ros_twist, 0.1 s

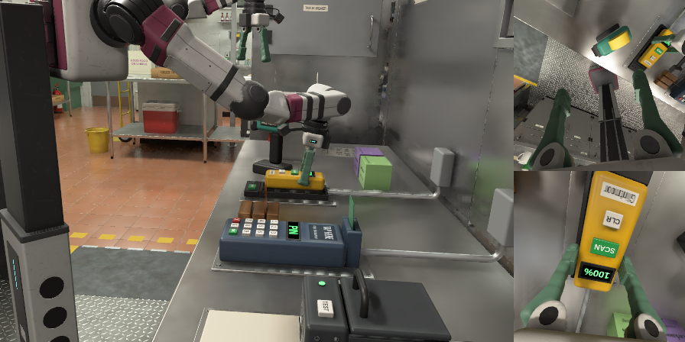R 485 -330 59, -11 11 -99, 71 70 0, 63. L 523 -63 354, 0 0 -100, 0 -100 0, 100. Camera -361 -1099 397, 64 72 -28, 76 -65 3

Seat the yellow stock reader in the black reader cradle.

right_twist: {linear: {x: 0.002, y: 0.003, z: -0.021}, angular: {x: 0.00, y: 0.00, z: 0.00}}
right_gripper: {position: 0.056}
left_twist: {linear: {x: 0.000, y: 0.000, z: 0.000}, angular: {x: 0.00, y: 0.00, z: 0.00}}
left_gripper: {position: 0.100}
